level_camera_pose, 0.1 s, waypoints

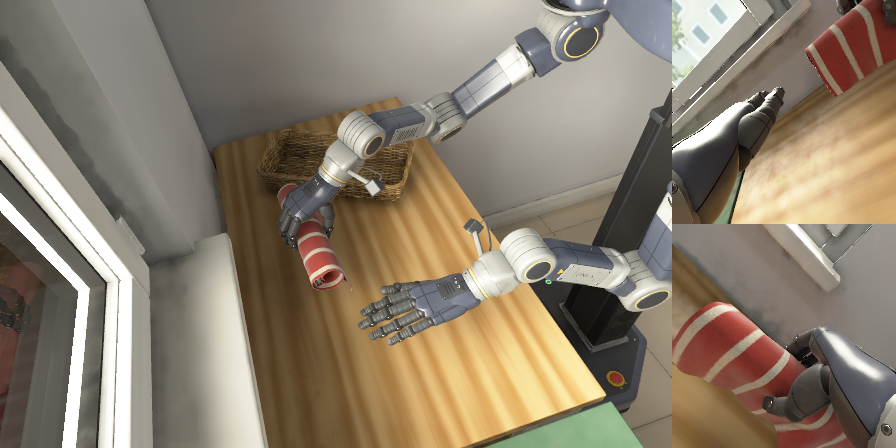R -143 719 604, -16 98 -8, -87 -18 -47, 51, tips 18 12 125, 20 79 125, 4 76 126, -13 74 122, -28 72 109. L 41 762 421, -43 89 -12, 86 45 23, 30, tips 55 -104 74, 27 -144 97, 4 -153 102, -17 -142 101, -40 -123 85. Base. Camera 1685, -9 75 66, 99 12 0
R464680401484598492413482453051t500500500i500500500m500500500r500500500l500500500 L510691355457589488586545523030t500500500i500500500m500500500r500500500l500500500 B500500500

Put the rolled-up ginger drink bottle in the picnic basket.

R466676407485598491417483447037t501544488i500474494m501485496r501495498l500498500 L510691355457589488586545523031r500497496l500501500
